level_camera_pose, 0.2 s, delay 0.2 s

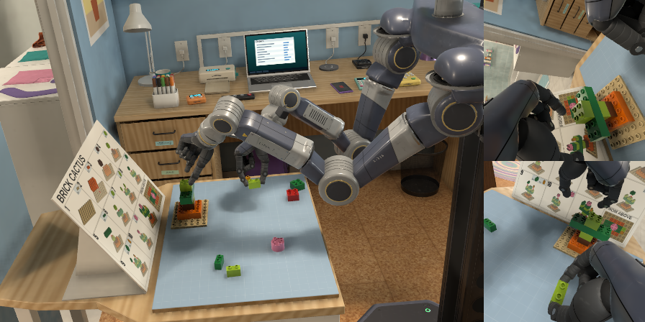R -22 674 1206, 6 92 -38, -99 1 -14, 16, tips 16 24 125, 15 66 125, 7 45 63, -10 43 56, -22 42 51. L -181 618 1165, -49 87 -12, 23 0 -97, 36, tips 15 -11 124, 15 -82 126, 6 -43 73, -10 -41 61, -22 -40 57. Base. Camera 1606, -4 45 89, 100 8 0
R494668552506592462401501486016t500500500i500500500m500500500r500500500l500500500 L455654541451587488523500403036t500500500i500500500m500500500r500500500l500500500 B500500500

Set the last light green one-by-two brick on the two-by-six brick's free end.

R473661556503592462400500492000t501511498i502489497 L459658532471595485546500411036m500500502r500500503l501500502
